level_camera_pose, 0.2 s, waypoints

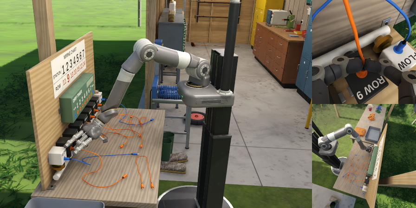R -411 886 1475, -61 67 -42, -5 -56 -82, 0, tips 0 -14 157, 30 105 171, 0 9 159, -30 103 173. Base. Camera 1005, 1 38 93, 100 -3 0
R397722619439567458495444418000t500500500i500500500m500500500r500500500 B500500500

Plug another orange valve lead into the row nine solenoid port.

R393720620438567458495443418000t500520487i500491504m500470478r500497501
